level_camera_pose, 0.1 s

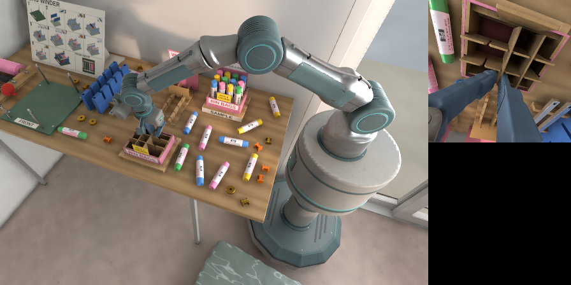R -212 766 612, 5 99 16, -94 -1 34, 8. Base. Camera 827, 2 80 59, 100 -2 0
R447691403505599516406499534008 B500500500

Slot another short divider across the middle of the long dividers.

R447691403505599516406499534009
